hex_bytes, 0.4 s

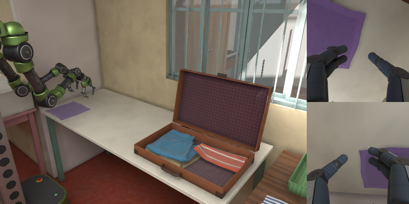R -542 762 1971, 10 99 11, -70 15 -70, 41, tips 0 -30 146, 12 29 147, -12 29 147. L -712 763 2126, 9 99 10, 51 -13 85, 42, tips 0 30 146, 12 -29 146, -12 -29 147. Base. Camera 1699, -1 39 92, 100 2 0

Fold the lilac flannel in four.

800800800800800800AB7800800800800800800800800800804802802800800800AA58008008008008008008008008007EAA0F800
